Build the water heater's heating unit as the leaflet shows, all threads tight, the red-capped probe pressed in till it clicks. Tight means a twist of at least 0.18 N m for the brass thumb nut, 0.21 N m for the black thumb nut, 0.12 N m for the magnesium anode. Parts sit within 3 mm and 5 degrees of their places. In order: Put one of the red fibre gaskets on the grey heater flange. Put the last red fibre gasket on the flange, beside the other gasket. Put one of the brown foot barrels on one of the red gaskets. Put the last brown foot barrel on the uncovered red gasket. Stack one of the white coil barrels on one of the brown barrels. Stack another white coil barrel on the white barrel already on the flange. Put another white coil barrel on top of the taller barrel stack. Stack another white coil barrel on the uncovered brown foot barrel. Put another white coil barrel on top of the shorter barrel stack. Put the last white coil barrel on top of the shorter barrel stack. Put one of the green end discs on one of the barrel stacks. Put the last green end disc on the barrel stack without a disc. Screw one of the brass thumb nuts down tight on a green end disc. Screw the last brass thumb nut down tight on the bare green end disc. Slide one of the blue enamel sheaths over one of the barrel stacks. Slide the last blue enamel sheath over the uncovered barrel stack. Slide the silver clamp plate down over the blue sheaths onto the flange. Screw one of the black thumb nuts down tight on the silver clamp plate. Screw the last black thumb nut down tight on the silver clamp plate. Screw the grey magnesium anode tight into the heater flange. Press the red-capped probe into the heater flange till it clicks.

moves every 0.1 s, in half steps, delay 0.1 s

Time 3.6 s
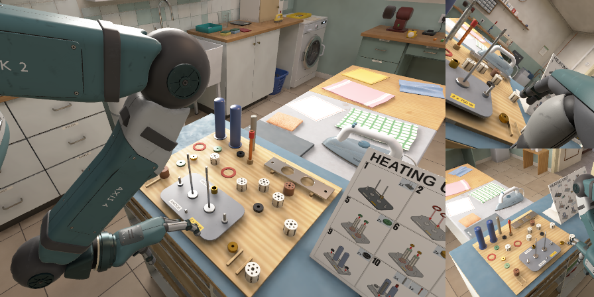C537 R469624330540588526579453538096t515488623i521606624m504606625e483528329

R500500500500500500500 B500500573
B500500568
B500500559
B500500549
B500500537
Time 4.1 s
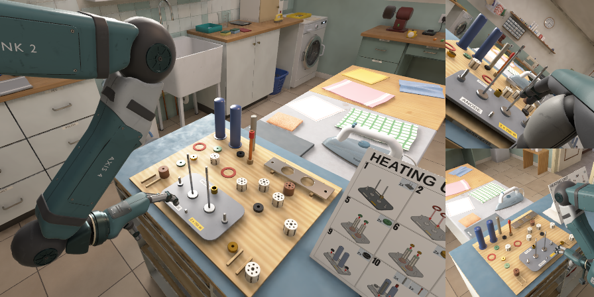C537 R456624346532588535568453557096t515488623i521606624m504606625e469528350

R501500498 B500500525
B500500511
R501500498
hold
R500500500500500500500
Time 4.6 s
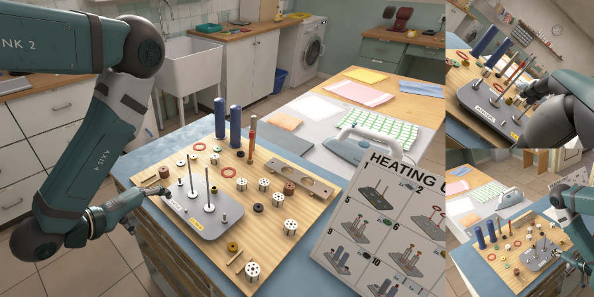C537 R452624350530588537564453561096t515488623i521606624m504606625e464528356

R500500500
hold
hold
R515476517495500504500
R533450533490500508500
R548430543485502512500
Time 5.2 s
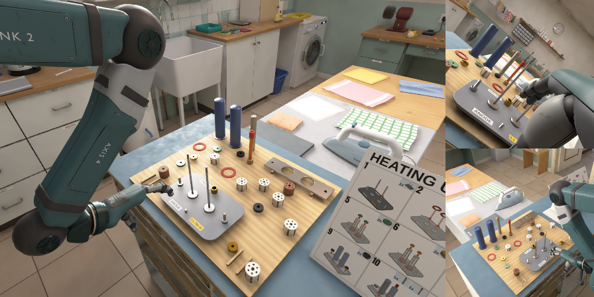C537 R455621352528589535565455562096t515488623i521606624m504606625e464525356

R556420543483504515500
R563416538480504516500
R568416532480506516500
R574418526480508516500
R577420521479510518500
